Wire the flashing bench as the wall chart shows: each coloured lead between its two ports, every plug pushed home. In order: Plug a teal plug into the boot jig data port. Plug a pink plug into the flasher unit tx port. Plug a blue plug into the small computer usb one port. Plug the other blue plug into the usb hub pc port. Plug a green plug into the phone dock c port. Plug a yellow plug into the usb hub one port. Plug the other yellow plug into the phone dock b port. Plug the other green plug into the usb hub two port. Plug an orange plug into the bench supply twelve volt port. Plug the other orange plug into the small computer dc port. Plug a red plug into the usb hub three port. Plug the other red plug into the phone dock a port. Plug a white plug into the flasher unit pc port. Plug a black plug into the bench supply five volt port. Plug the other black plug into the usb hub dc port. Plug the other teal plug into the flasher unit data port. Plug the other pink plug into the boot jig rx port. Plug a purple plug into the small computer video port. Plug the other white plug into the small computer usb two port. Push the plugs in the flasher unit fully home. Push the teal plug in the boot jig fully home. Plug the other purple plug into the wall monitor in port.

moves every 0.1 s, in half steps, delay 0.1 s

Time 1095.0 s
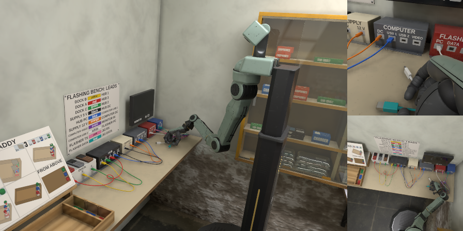C518 R506703687477586456412500547007t522538629i524575630m508552589r487549580e584667625

R501524502
R500518500
R500508500
Rt499499500
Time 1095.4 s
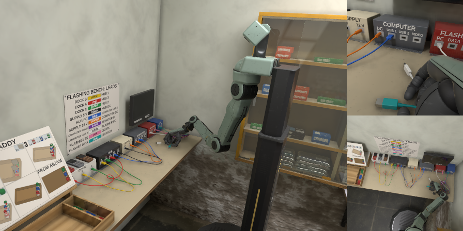C518 R506706687476587456412500547007t523538628i524575630m508552589r487548580e584667625

hold
hold
R502500499
R502496499t498499501
R499496498
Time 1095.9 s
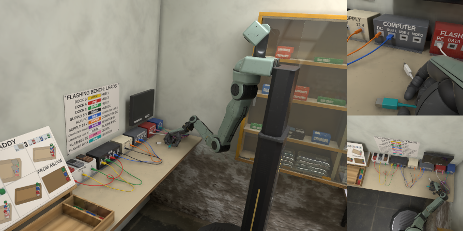C518 R507705687477587456412500547007t522538628i524575630m508552589r487548580e585667624

R499498496t500500501
R499504496t501500500
R499510498
hold
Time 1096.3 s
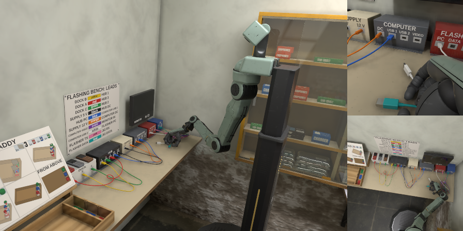C518 R506705687477587456412500547007t522537629i524575630m508552589r487548580e585667624

hold
Rt499501500i500499500
Rt499504500i500496500
hold
Ri500495500
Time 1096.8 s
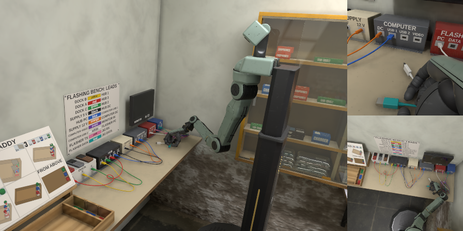C518 R506706687477587456412500547004t523539628i524573630m508552589r487548580e585667624

Rt499502501i500495501
Rt499502501
Rt499503500i500495500
Rt500503500i501494499
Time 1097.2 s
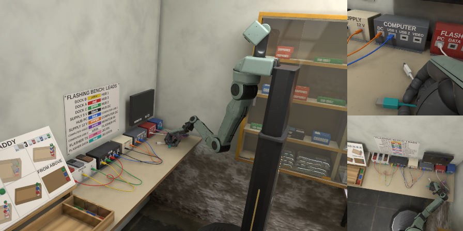C518 R506706687477587456412500547000t523542629i524568631m508552589r487548580e585667624

Rt500504500
Ri500495499
Rt499504500i501495499
Rt499500500i500499500
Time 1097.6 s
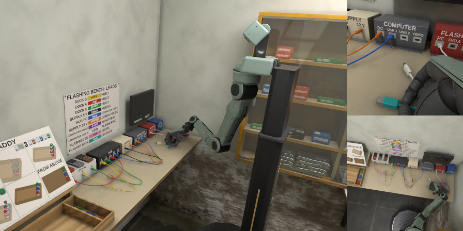C518 R506706687477587456412500547000t523545629i525563631m508552589r487548580e585667624

Rt499503499i500497498m500500499r500500499
Rt500504498i501496497m500500496r500500496
hold
Ri501496498m500500496r500500496
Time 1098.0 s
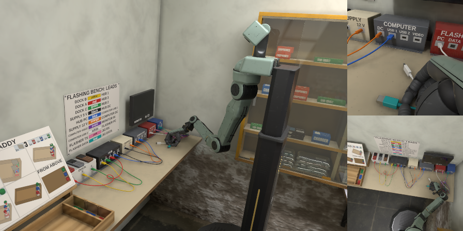C518 R506706687477587456412500547000t523545628i525563631m508552587r487548577e585667624

Rm500500496r500500497
Ri500495498m500500496r500500497
Rt500505498i501495497m500500496r500500497
Rm500500496r500501497
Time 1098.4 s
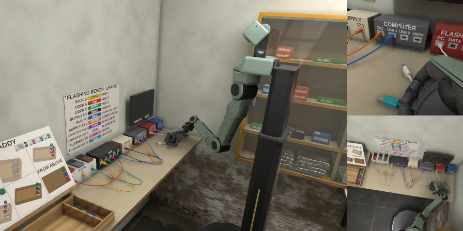C518 R506706687477587456412500547000t523545628i525562631m508552582r487548573e585667624

Rm500500496r500501497
Rt499505498r500501497
Rm500501498r500501497
Rm500501498
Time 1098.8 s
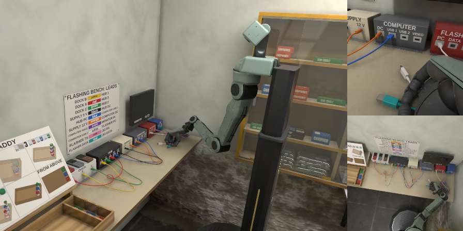C518 R506706687477587456412500547000t524545628i526563631m508553577r487550569e585667624

Rr500502499
Rm500501499r500502499
hold
R499500498
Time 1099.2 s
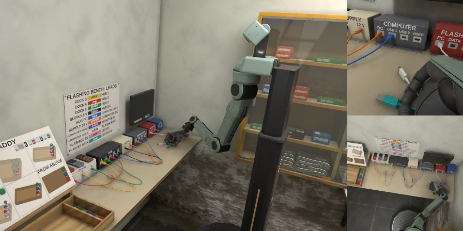C518 R506706687477587456412500547000t524545628i526563631m508554576r487552568e585667624

R499490498
R500474500i500495498
R501460502t500503499i500497499m500500501r500499501
R495462512499516498500t499502499m500499503r500499502
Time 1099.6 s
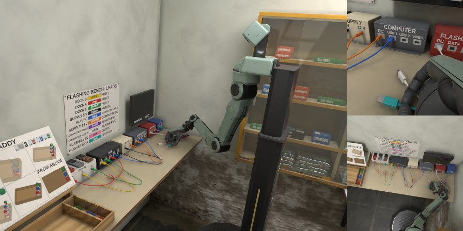C518 R506702687477587456412500547000t523545628i525563631m508554576r487552567e585667624

R488474524499536496500m500499504r500498503
R486480529499546496500t500503499m500499504r500499503
R486482529499550496500i501496498m500500502
R486484531499550496500t500504498m500500499r499500500
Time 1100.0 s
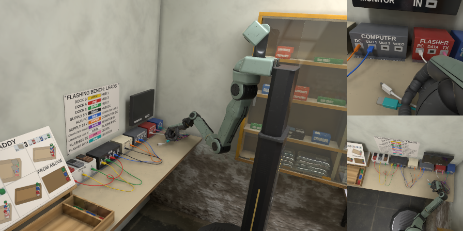C518 R504696692468587462427503569000t523545629i525563631m508553580r487550571e585668622

R487486533499548498500t500505498i501495497r500501498
R487490533498548499500m500501497
R487492533497550497500t500506497r500501498
R487494535499550496500m500501498
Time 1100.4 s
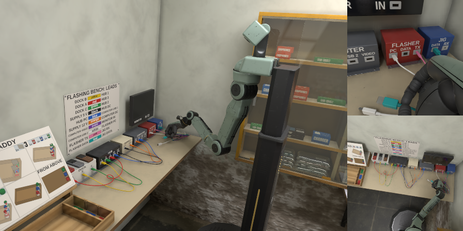C518 R500693700458587474457506590000t523545629i525563631m508554578r487551569e584669619

R486496536499548498500r500500499
R486498536498548499500i501494497r500500499
R486500536498550499500
R486502536498550499500
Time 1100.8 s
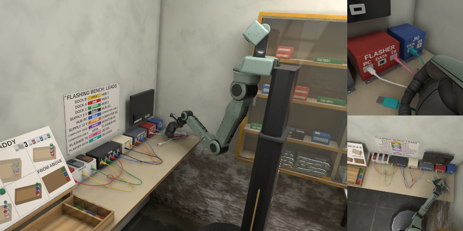C518 R497693708452587489493509599000t523545629i526562631m508554576r486551568e581668619

R483504534498548499500
R480508531496548499500
R478510530496548499500
R472514533498540499500
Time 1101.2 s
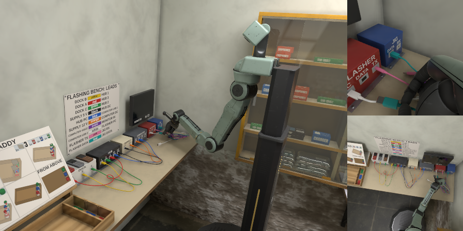C518 R493694716451587504530512595000t523545629i526562631m508554576r486551568e573666622

R465518536498530499500
R469514528499518498500
R478508517
R490504507t500505498i501495497m500500499
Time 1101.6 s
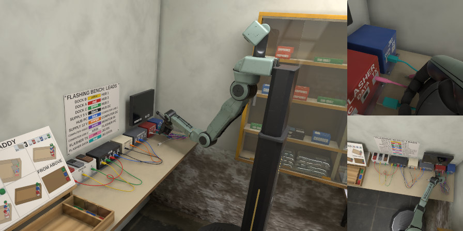C518 R486697723454588512548513587000t523545629i526562631m508554576r486551568e563661628

R499500502t500503499i500497498m500499500
Rm500499502r500499502
Rm500499504r500499503
R500500500499500502500m500499504r500499504
